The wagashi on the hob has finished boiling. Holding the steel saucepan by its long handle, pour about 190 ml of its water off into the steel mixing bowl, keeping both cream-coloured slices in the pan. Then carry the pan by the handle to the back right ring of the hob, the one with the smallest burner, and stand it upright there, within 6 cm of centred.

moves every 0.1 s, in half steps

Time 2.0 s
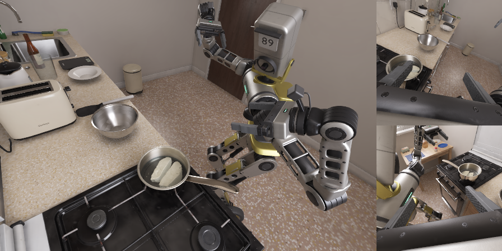C542 R536568464517548414403492476110e549600547 L548579355429541558561494579110e618621320

hold
R500504500 L500504500
R500516500e500516500 L500516500e500516500
R500530500e500532500 L500530500e499532498
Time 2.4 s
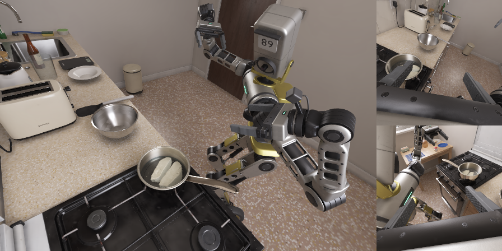C542 R536569464517548414403491476110e549602547 L548581355429541558561494579110e618623320

R500542500e500542500 L500542500e500542500
R500550500e501548502 L500550500e505548503
R500554500e503550503 L500552500e507550505
R500546500e501544502 L500546500e503544503
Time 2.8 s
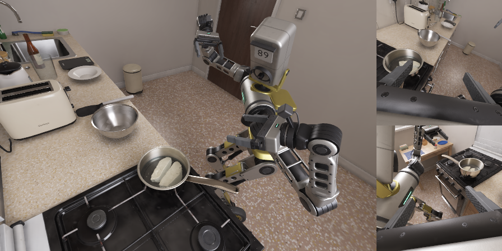C542 R536582464517548414403492476110e549612548 L548593355429541558561494579110e619633321

R500536500e500536500 L500536500e500536500
R500532500e499534498 L500534500e499534498
R500536500e499536498 L500536500e499536498
R500538500e500538500 L500538500e499538498
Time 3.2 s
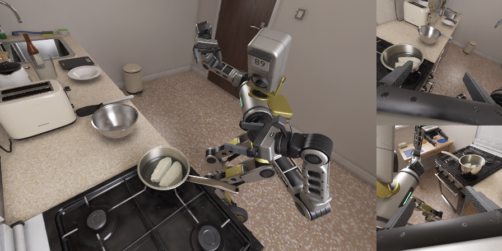C542 R536590464517548414403492476110e549621548 L548601355429541557561494579110e619642321

R500540500e500540500 L500538500e499540498
R500532500e497534497 L500532500e493536495
R500518500e497522497 L500520500e490522495
R500506500
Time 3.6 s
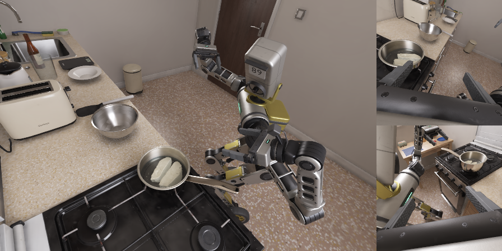C542 R536595464517548414403492476110e549628547 L548607355429541558561494579110e618649320

hold
hold
hold
hold
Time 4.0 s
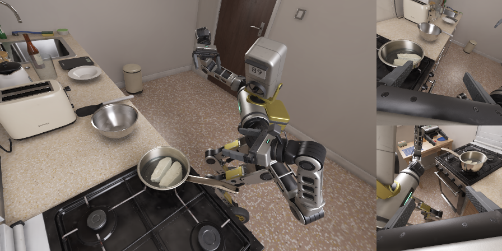C542 R536595464517548414403492476110e549628547 L548607355429541558561494579110e618649320

L500498497506498498500
L500498494513494494500
L501498492521490490500
L501496492528486489495
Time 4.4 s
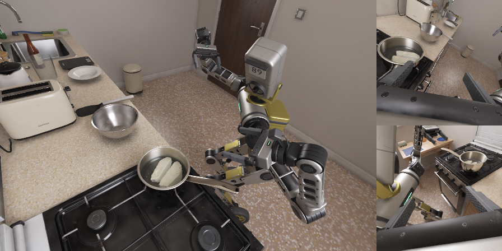C542 R536595464517548414403492476110e549628547 L548606354428538558556481581110e620649321

L499496490529484488500
L499498490529484488497
L499498490529486488500
L498500489529486488500
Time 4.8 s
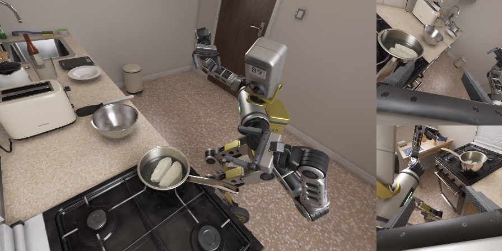C542 R536595464517548414403492476110e549628547 L548605352425532558543458580103e625650323

L498502489529486488500
L498502489529486488495
L498502489529484488500
L498504489529484488500
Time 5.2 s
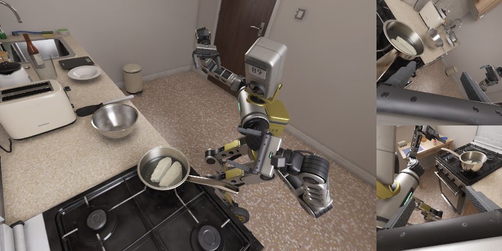C542 R536595464517548414403492476110e549628547 L547606349421526555529437572098e631650327

L497506487529486488500e516506512
L497506487529486488496e507514508
L497508487529486488500e500518506
L497510487528484486500e500520506
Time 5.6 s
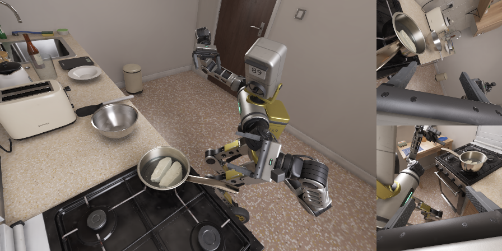C542 R536595464517548414403492476110e549628547 L547607346417522552515420558094e633653329

L495510488528484486500e495522504
L495510488529486488495e495522504
L494512487529486488500e497522505
L494514487529484488500e499522508
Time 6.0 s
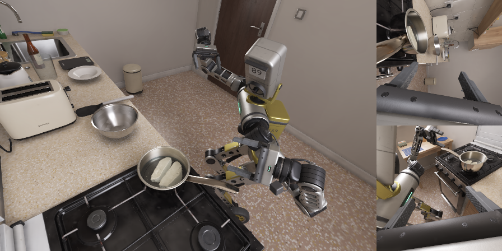C542 R536595464517548414403492476110e549628547 L546610344414520548503409542089e632658330

L494514487529486488500e498522507
L494516487529486488496e495522507
L494518487528486486500e495522507
L494518487526486488497e495520507
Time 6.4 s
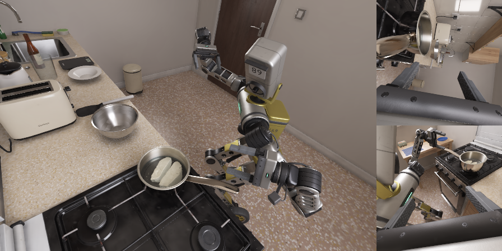C542 R536595464517548414403492476110e549628547 L544614340411518541488402518082e631663331

L495514488522488492500e497516505
L496510493516492494500e498512504
L497506497509496495500e498504501
hold
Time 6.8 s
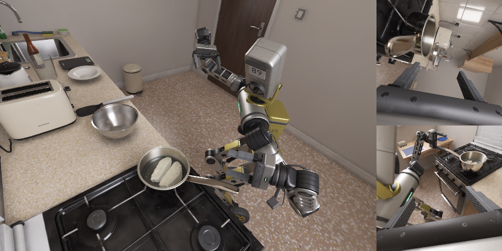C542 R536595464517548414403492476110e549628547 L543616339409518538483402507082e631666332

hold
hold
L500504500e496508501
L500512500e490518504
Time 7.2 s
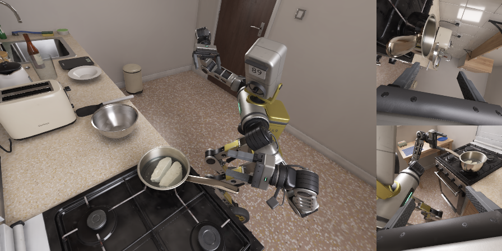C542 R536595464517548414403492476110e549628547 L543616339409518538483402507082e630666332

L500526500e484532509
L499536498e481544514
L496548495e482550521
L492556491500500500496e490546528
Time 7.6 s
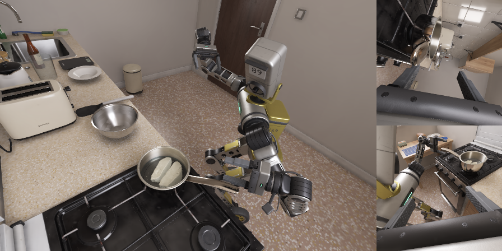C542 R536595464517548414403492476110e549628547 L543625338409518538484402507079e626675336

L484554482e489538523
L476546476499500498483e472534511
L470530475e469522498
L470516478500498500483e479504492
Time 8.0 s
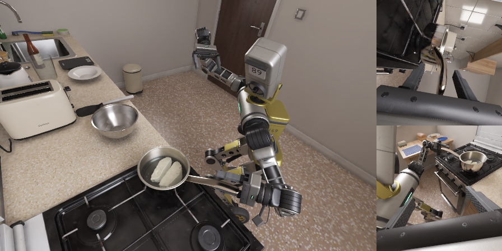C542 R536595464517548414403492476110e549628547 L537634334409518538483402507047e621682338

L478506484500498500500
L486500491
L493498495
hold
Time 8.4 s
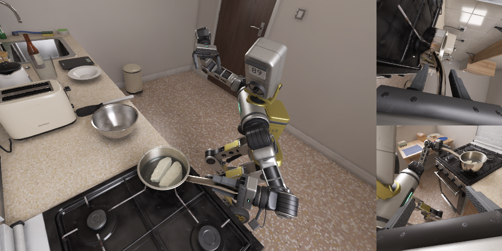C542 R536595464517548414403492476110e549628547 L535634332409518538483402507044e620681337

hold
L498500501500500500460
L498500501500500500460
L498500501500500500460
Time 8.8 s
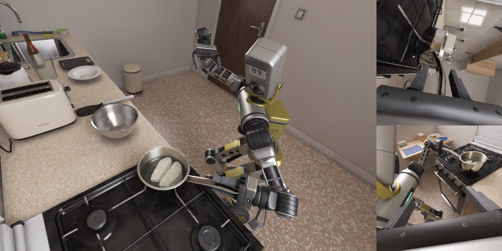C542 R536595464517548414403491476110e549628547 L534634332409518538484402507044e620681337

hold
hold
L500500500500500500476
hold
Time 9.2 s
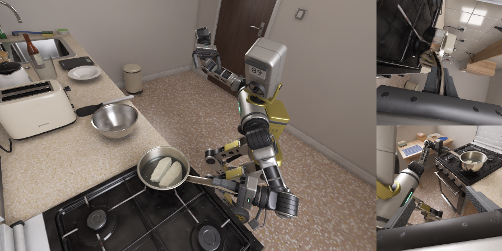C542 R536595464517548414403491476110e549628547 L535634332409518538483402507012e620681337

hold
hold
L498498501500500503500
L498496501501500504500
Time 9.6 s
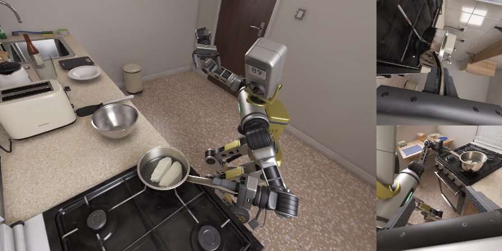C542 R536595464517548414403492476110e549628547 L535634332409518538483402507012e620681337

L498490501502500509500
L498484501505500512500
L498478501506500516500
L500476500507500517500
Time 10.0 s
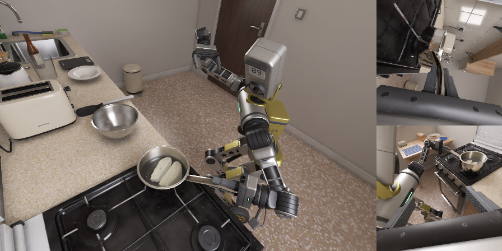C542 R536595464517548414403492476110e549628547 L534632332409517538485401506013e620681336

L502482499507500517500
L502486499507500517500
L503488500507500517500
L501490502507500517500
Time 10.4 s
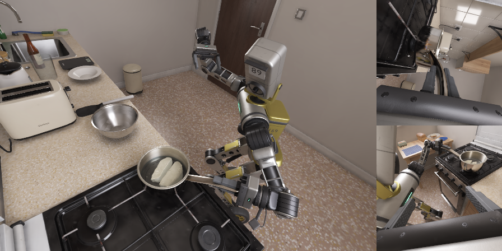C542 R536595464517548414403492476110e549628547 L534631332409513538488401505016e619682337

L501492502506500516500
Le493508504
Le493506501
Le493504501
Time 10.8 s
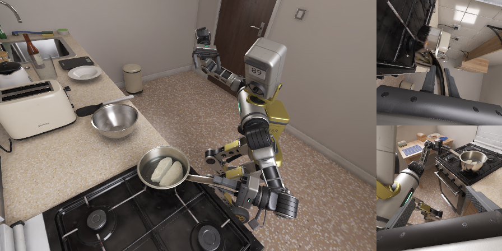C542 R536595464517548414403492476110e549628547 L534631332408511538490401504016e619683338

L500490500506500513500
R501494502 L500484500e493498501
R501482502e501480502 L501474502e492484499
R503468500e500468500 L503462500e489474499
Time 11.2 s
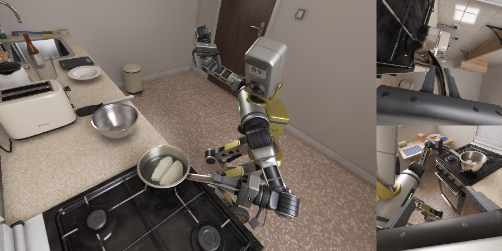C542 R536592464517548414403492476110e549626547 L534628332409511539490401504017e620681337

R501462502e497464497 L503456500e486472499
R501470502e497472500 L501462502505498514500e486478502
R500476500e498478501 L501468502e487482506
R500478500e498478501 L501472502e487482506
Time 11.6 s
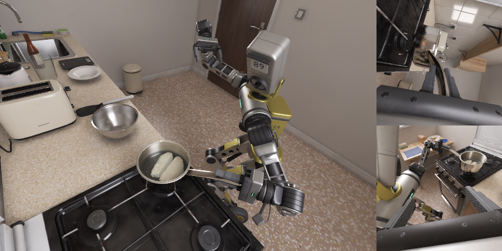C542 R536586464517548414403492476110e549619546 L534621332408510539491401504017e620674336

R501476502e498478501 L503470500e486480505
R501476502e498476501 L503468500e486480505
R501478502e500476503 L501468502e486480505
R501476502e498476501 L500470500e486480505
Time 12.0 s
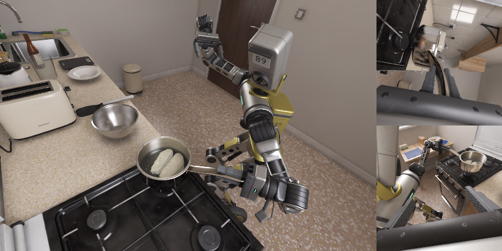C542 R536581464517548414403492476110e549614546 L534616332408510539491401504017e620669336

R501476502e498478501 L501472502e487480506
R503476500e498476501 L503468500e486480505
R501478502e498478501 L501470502e486480505
R501476502e498476501 L501468502e486480505
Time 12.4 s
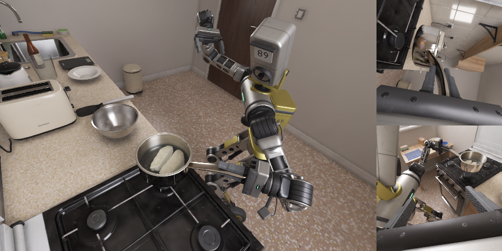C542 R536575464517548414403492476110e549609546 L534611332408510539491401504017e620664336

R500476500e498476501 L501470502e487480506
R500476500e498474501 L503468500e486478505
R501474502e498474501 L503468500e486478505
R501476502e500476503 L501470502e487480506
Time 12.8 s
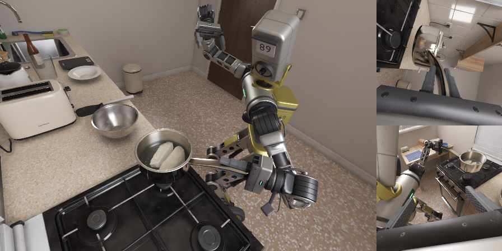C542 R536570464517548414403492476110e549603546 L534606332408510539491401504017e620658336

R501476502e498476501 L501468502e486480505
R501478502e498478501 L501468502e486480505
R501476502e498476501 L503468500e486480505
R503474500e498474501 L501468502e486480505
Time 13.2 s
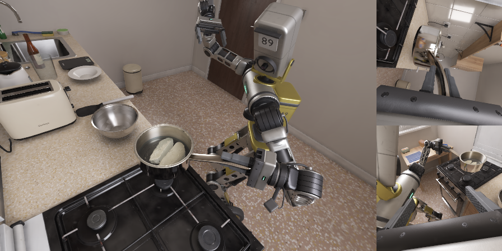C542 R536565464517548414403492476110e549598546 L534600332408510539491401504017e620653336

R503476500e498476501 L501470502e487480506
R501476502e497476500 L501468502e487478506
R501474502e498474501 L503466500e486478505
R501474502e498474501 L503466500e486478505
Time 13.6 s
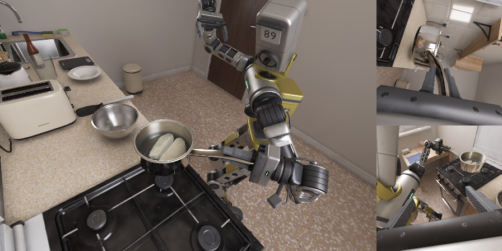C542 R536559464517548414403492476110e549593546 L534595332408510539490401504017e620647336

R501478502e500476503 L501470502e487482506
R500486500e501484504 L501480502e488490513
Le486498512
R501500502 Le488504508
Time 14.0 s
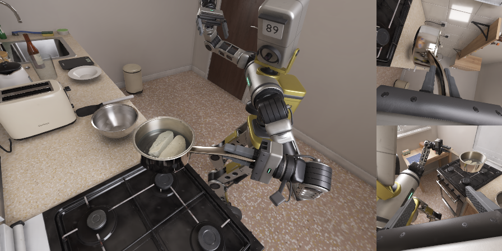C542 R536557464517548414403492476110e549589547 L534592332408510539491400504017e620644337

Le487504503
Le487504503
hold
hold
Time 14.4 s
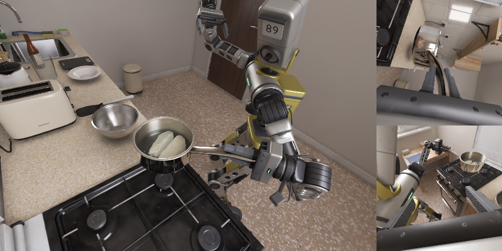C542 R536557464517548414403492476110e549589547 L534593332408510538491400504017e620644337

hold
L497490508
L492490515504500510500
L484488527502500506500
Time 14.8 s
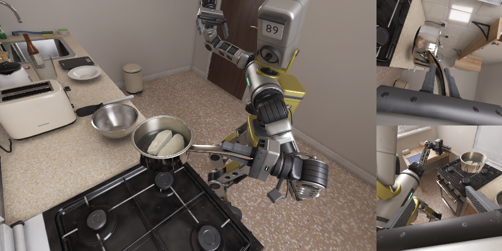C542 R536557464517548414403492476110e549589547 L533592334408511538490401504017e620644337

L478486538501502504500
L471482549503502503500
L465482557501500502500e488466471
L457480567499500498500e479454460
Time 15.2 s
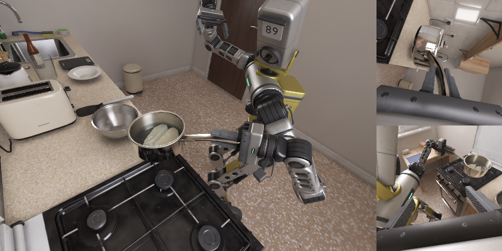C542 R536557464517548414403492476110e549589547 L525591345409520538482402507018e620638332

L453478571499500498500e465444457
L450476576499500498500e451432456
Re501496507 L448476580500500497500e434422454
L445476583499500496500e415410458
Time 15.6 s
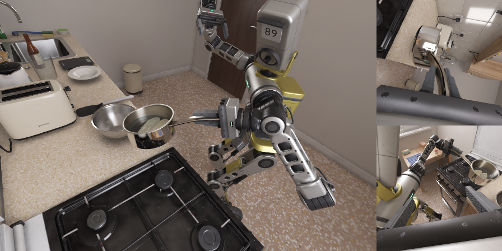C542 R536557464517548414403492476110e549589547 L515589360412531536471405512018e610622319

Re500498503 L442474583497500497500e399404464
L439472580499502496500e387404480
Re497496505 L441470575499502496500e387402495
L440470577499502493500e382400511
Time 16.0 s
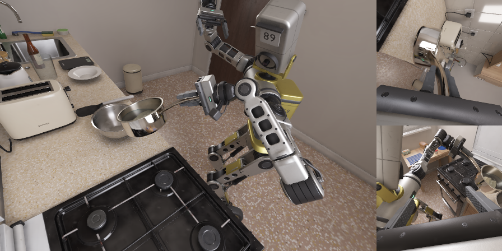C542 R536556464517548414403492476110e549589546 L500585380418547533456412518017e585602314

Re498496507 L444466573499502496500e397404521
L449474563498500494500e410410531
Re500504497 L442476564494498490500e401410544
L450480552494500490500e422428547
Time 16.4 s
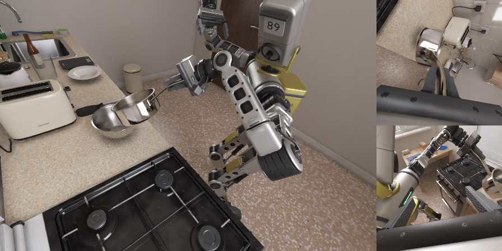C542 R536557464517548414403492476110e549589547 L489582393426560530445420522014e565584319

L467472529498500494500e449452542
L476462513498500494500e461456540
L477464510495500491500e462458544
L472462511496500490500e461456547
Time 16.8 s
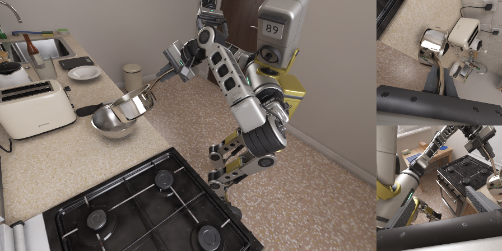C542 R536557464517548414403492476110e549589547 L483576396435571526434430527012e554574328

L475466511496500490500
L475470508496500490500
L474472510496500490500
L472474511495500488500
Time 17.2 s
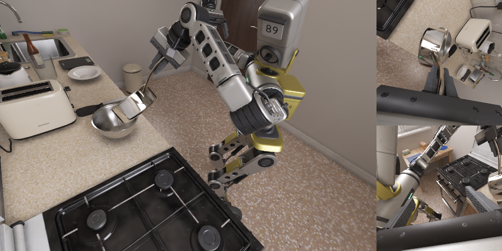C542 R536557464517548414403492476110e549589547 L478571398448582522424443531012e546566339

L472474511495500488500
L471478512495498491500
L469480514498498494500
L470480511498500494500
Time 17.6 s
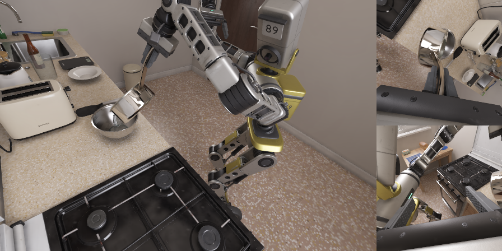C542 R536557464517548414403492476110e549589547 L472568401457589517418454533012e539560351

L472482511496500493500
L474484512496500493500
L475486511498500494500
L478488508499500496500
